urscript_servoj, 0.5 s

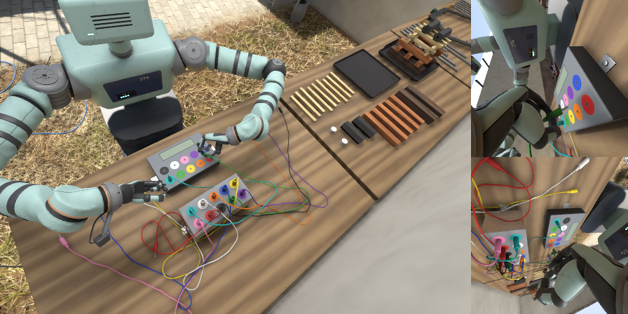R joints 97 64 -58 92 -61 71 -16, 582 -38 1032, 42 90 -10, -68 23 -69, 11, tips 14 23 90, 14 56 92, 5 36 62. L joints 77 77 -53 112 -53 69 39, 472 111 913, 32 -65 -69, 82 56 -14, 1, tips 15 -29 90, 16 -47 91, 5 -38 52. Torso joints 120. Base. Camera 786 -38 1584, -35 33 -88, 47 87 14
servoj([1.6987, 1.1109, -1.0080, 1.6032, -1.0589, 1.2380, -0.2728]) # right
rq_move(221) # right
set_thumb([0.014, 0.023, 0.090]) # right
set_index([0.014, 0.056, 0.092]) # right
set_middle([0.005, 0.036, 0.062]) # right
servoj([1.3400, 1.3461, -0.9289, 1.9533, -0.9300, 1.2042, 0.6755]) # left
rq_move(253) # left
set_thumb([0.015, -0.029, 0.090]) # left
set_index([0.016, -0.047, 0.091]) # left
set_middle([0.005, -0.038, 0.052]) # left
set_torso([0.120])
set_base([0.000, 0.000, 0.0000])

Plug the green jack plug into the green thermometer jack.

servoj([1.6987, 1.1115, -1.0076, 1.6057, -1.0587, 1.2367, -0.2711]) # right
rq_move(222) # right
set_thumb([0.014, 0.023, 0.091]) # right
servoj([1.3987, 1.0730, -0.9674, 1.9056, -1.0527, 1.0470, 0.6108]) # left
rq_move(254) # left
set_thumb([0.018, -0.046, 0.081]) # left
set_index([0.019, -0.031, 0.081]) # left
set_base([0.000, 0.000, 0.0003])
